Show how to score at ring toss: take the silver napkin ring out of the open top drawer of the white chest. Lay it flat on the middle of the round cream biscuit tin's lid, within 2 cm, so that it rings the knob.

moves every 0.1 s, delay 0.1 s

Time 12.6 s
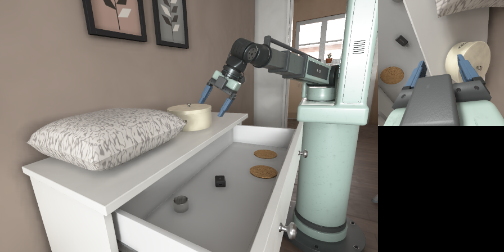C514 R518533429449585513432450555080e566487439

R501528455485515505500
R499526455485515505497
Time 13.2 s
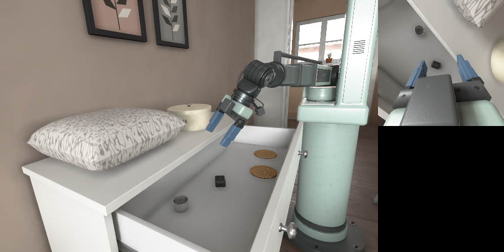C514 R518550402444582505460467586077e568504416

R483529460484515504500
R479532465484515503500
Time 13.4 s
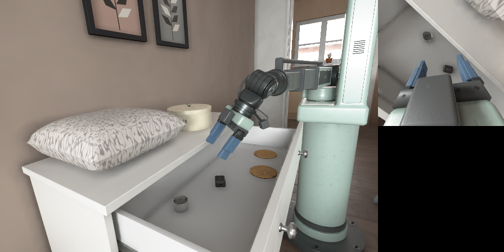C514 R515558390441581502474479594077e567510408

R474535472485514502500
R471537479488511502500
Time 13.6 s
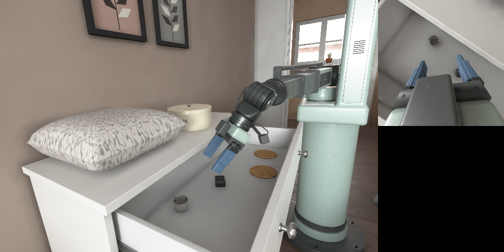C514 R511563384440580500483488598077e563517402

R472535487492507502500
R477528493
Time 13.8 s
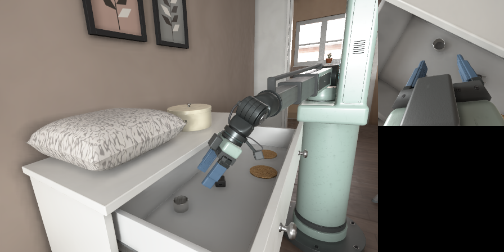C514 R503573378439579497493498600077e557524398

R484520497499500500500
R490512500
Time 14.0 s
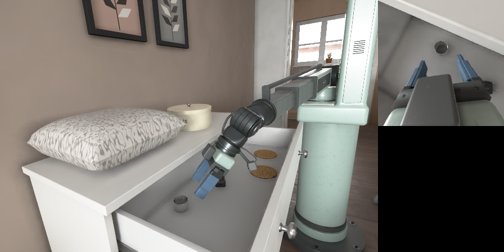C514 R500578377438579497495500600077e553531396

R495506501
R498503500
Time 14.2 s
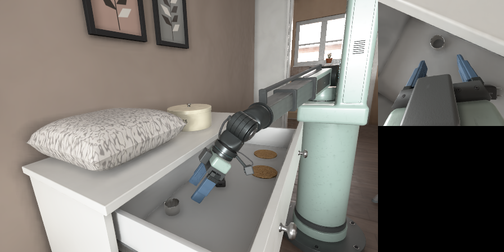C514 R498581377438579497494500600077e551533396

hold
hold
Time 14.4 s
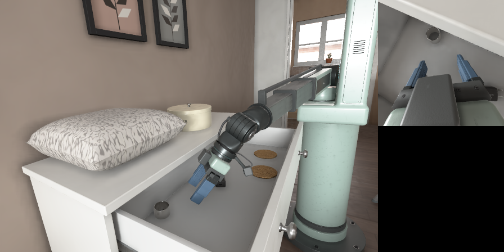C514 R497582377438579496494500600077e550534396

hold
R492500495500502500500
R484500489501506501500
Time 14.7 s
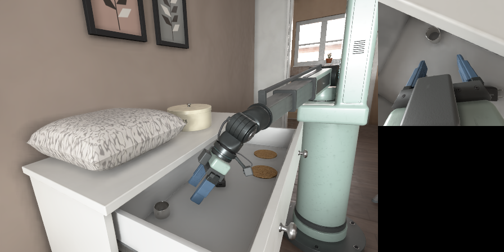C514 R497582377438579496494500600077e550534396

R481500488502514503500
R482500490502522505500
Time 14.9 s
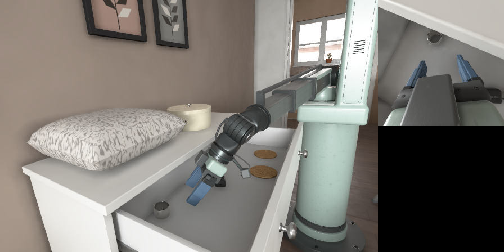C514 R495582375438579498497500600077e547534392

R481499490502525507500
R481498490503524509500
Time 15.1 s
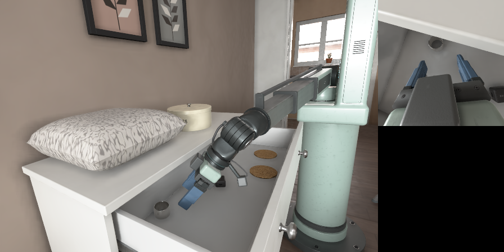C514 R491582373436577508510498599077e544535384

R485499492503521508500
R488499493502516507500
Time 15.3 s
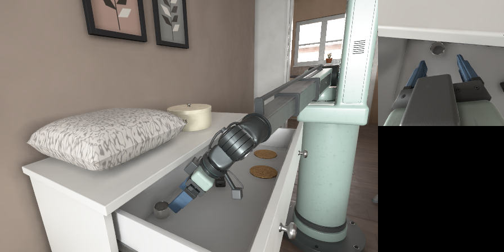C514 R485581370434571524533498594077e540537374

R492499495501510505500
R496500497500506503500
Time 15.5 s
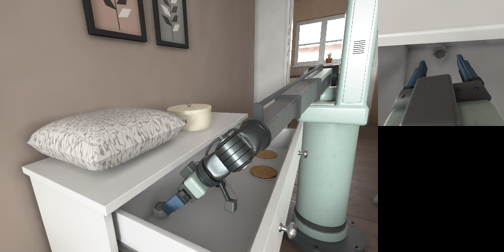C514 R483581368434567534545499589077e537539367

hold
hold
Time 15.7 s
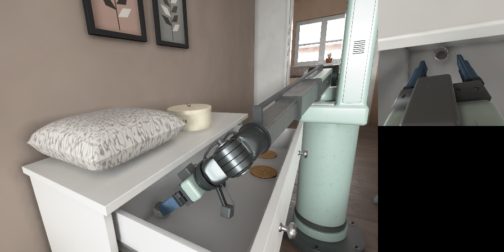C514 R482581367435566537550500587077e536540364

hold
hold
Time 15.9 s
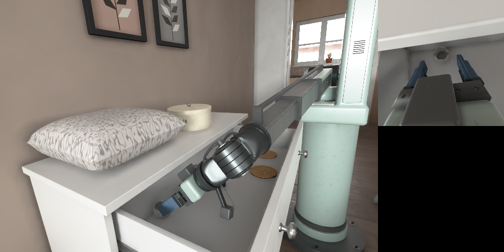C514 R482581367435566538550500587077e536540364

R499500500
hold
hold
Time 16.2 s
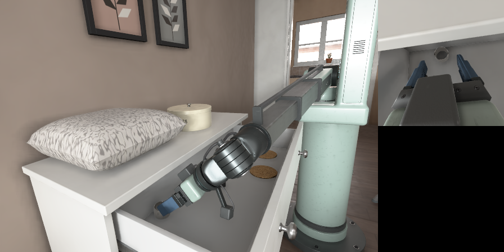C514 R482581367435566537550500587077e536540364

hold
R496504503
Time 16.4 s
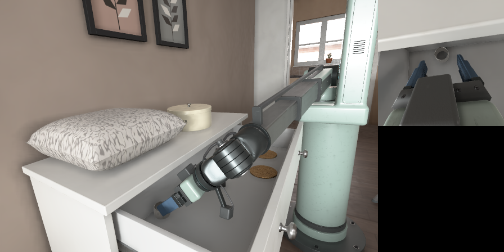C514 R481581367435566537550500587077e536540364

R491509506
R488512508
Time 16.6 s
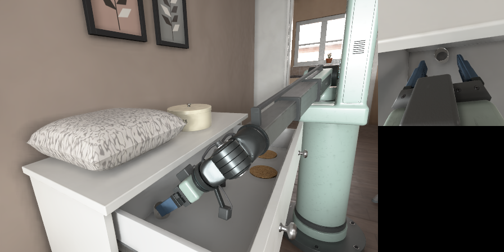C514 R481582368435566537550500587077e535541365

R487513508
R488512508
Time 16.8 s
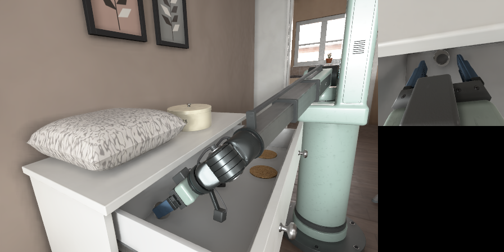C514 R478584369435566537550500587077e533543366

R489511507
R491508506
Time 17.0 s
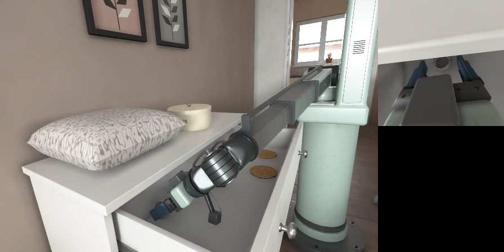C514 R475588371435566537550500587077e530546367

R493506504500500500481
R496505503
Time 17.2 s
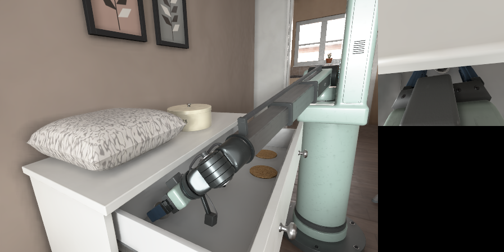C514 R473589373435566537550500587077e528548368

R498503501
hold
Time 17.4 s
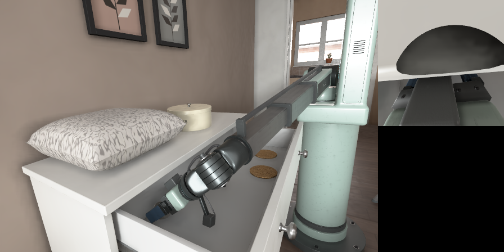C514 R472590373435566537550500587077e527549369

hold
hold
hold
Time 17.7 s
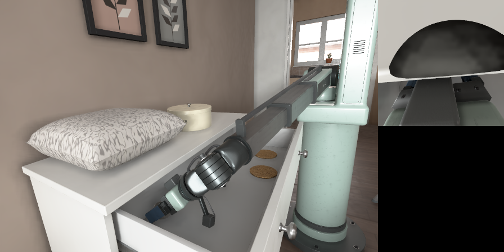C514 R472590373435566537550500587077e527549369

hold
R500500500500500500468
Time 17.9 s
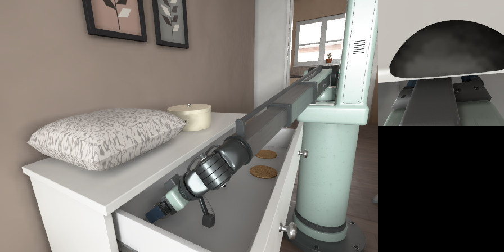C514 R472590373435566537550500587072e527549369

hold
hold
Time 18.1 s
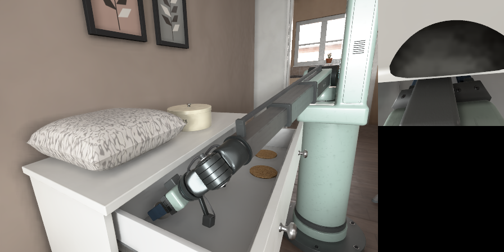C514 R472590373435566537550500587058e527549369

hold
hold
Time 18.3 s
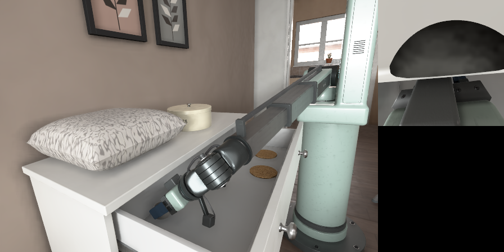C514 R472590373435566537550500587045e527549369

hold
R505497500
R511493500
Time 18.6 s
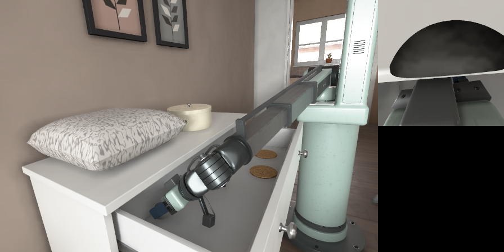C514 R472590373435566537550500587044e527549369

R517490502
R523488504
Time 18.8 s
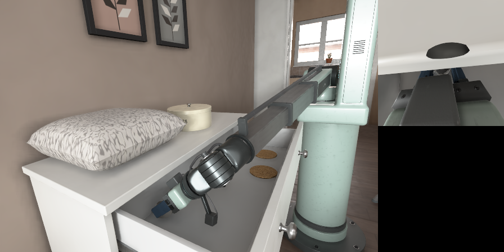C514 R474589373435566537550500587044e529548369

R529484507
R532480510
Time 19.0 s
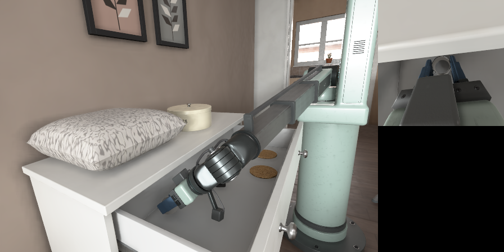C514 R479587374435566537550500587044e534545370

R535476513
R536473515
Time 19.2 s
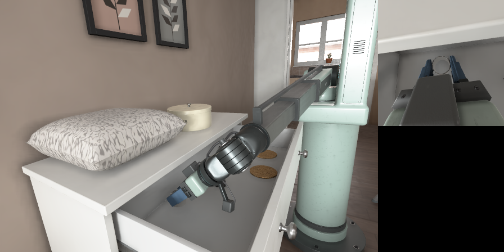C514 R484583376435566537550500587044e541541373

R535469516500496499500
R533465517500492498500
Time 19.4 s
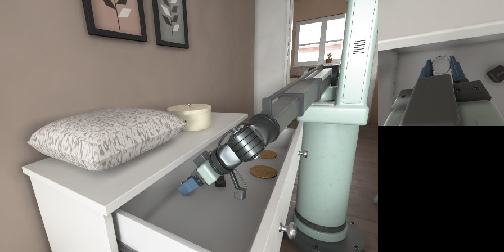C514 R494576380435566537550500587044e548536377

R529463519500490498500
R525462521499489499500
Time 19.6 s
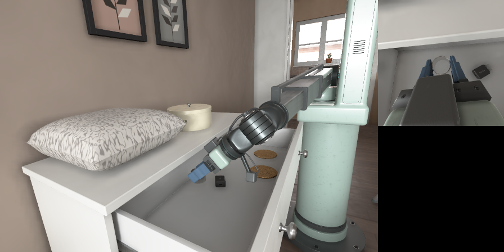C514 R501569384433567533544500590044e556528383

R520462524499489499500
R516460527500489499500
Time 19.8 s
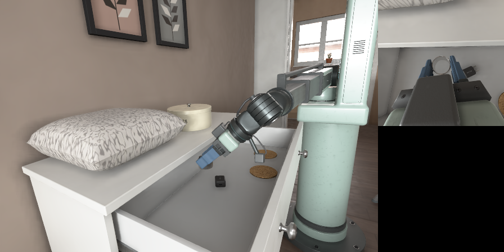C514 R507560388432568527537500593044e563521391

R510462529500489499500
R507464532500489499500
